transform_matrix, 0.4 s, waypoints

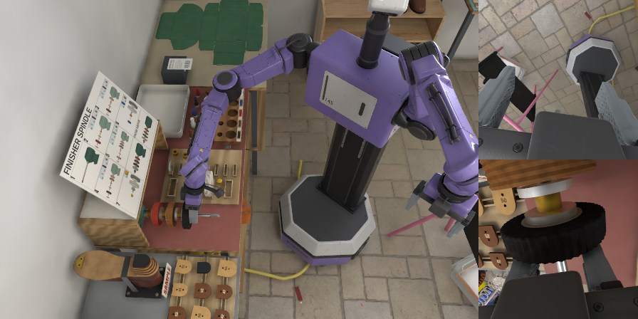R 689 -192 102, 25 10 -96, -74 -62 -26, 47. L 423 413 492, 0 0 -100, 0 -100 0, 94. Camera 1018 396 1347, -40 -42 -82, -69 73 -4
right matrix: 0.626 -0.737 0.255 0.689 -0.775 -0.624 0.100 -0.192 0.086 -0.260 -0.962 0.102; gripper: 0.047
left matrix: 1.000 -0.001 0.001 0.423 -0.001 -1.000 0.000 0.413 0.001 0.000 -1.000 0.492; gripper: 0.094

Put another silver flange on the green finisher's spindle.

right matrix: 0.625 -0.737 0.256 0.691 -0.775 -0.624 0.098 -0.193 0.087 -0.260 -0.962 0.102; gripper: 0.036
left matrix: 1.000 -0.001 0.001 0.424 -0.001 -1.000 0.000 0.412 0.001 0.000 -1.000 0.492
